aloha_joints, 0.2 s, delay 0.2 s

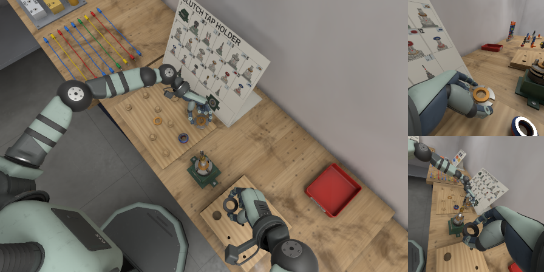R joints 170 66 38 108 54 -50 -55, 403 -253 269, -25 37 -90, 83 56 0, 17, tips 14 19 104, 13 60 105, 5 38 53, -8 37 47. L joints 97 17 50 50 -8 -55 -28, 603 16 58, -49 -52 -70, -72 69 -1, 35, tips 13 -7 105, 12 -71 106, 5 -38 53, -9 -36 47. Torso joints 640. Base. Camera 325 -253 847, 28 26 -93, 63 -77 -3
[1.691, 0.297, 0.871, 0.878, -0.148, -0.953, -0.486, 0.44, 0.013, -0.007, 0.105, 0.012, -0.071, 0.106, 0.005, -0.038, 0.053, -0.009, -0.036, 0.047, 2.964, 1.148, 0.668, 1.877, 0.950, -0.871, -0.963, 0.21, 0.014, 0.019, 0.104, 0.013, 0.060, 0.105, 0.005, 0.038, 0.053, -0.008, 0.037, 0.047, 0.640, 0.000, 0.000, 0.000]

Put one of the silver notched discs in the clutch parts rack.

[1.616, 0.248, 0.876, 0.757, -0.171, -1.029, -0.521, 0.25, 0.014, -0.023, 0.103, 0.014, -0.056, 0.104, 0.005, -0.038, 0.053, -0.009, -0.036, 0.047, 2.965, 1.148, 0.668, 1.877, 0.951, -0.871, -0.963, 0.02, 0.016, 0.039, 0.098, 0.016, 0.039, 0.099, 0.005, 0.038, 0.053, -0.008, 0.037, 0.047, 0.640, 0.000, 0.000, 0.000]
